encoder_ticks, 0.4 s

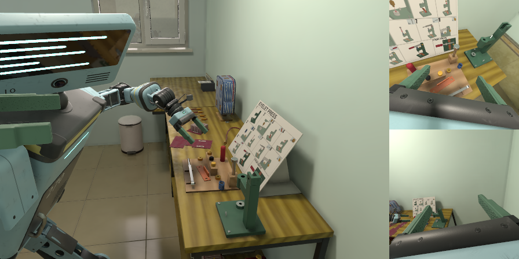R joints 29 78 78 129 -77 74 21, 332 -392 1318, 93 37 -7, 37 -93 2, 110. L joints 80 81 -44 129 -108 50 24, 519 306 974, 68 -36 -64, -46 -89 2, 110. Torso joints 364. Base. Camera 512 -693 1431, -1 92 -40, 100 1 1
2376,2933,2930,3521,1173,2886,2283,110,2954,2967,1546,3511,815,2620,2319,110,364,0,0,2048

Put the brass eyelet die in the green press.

2375,2932,2930,3521,1173,2885,2283,110,2919,3102,1517,3534,715,2588,2506,110,364,0,0,2048
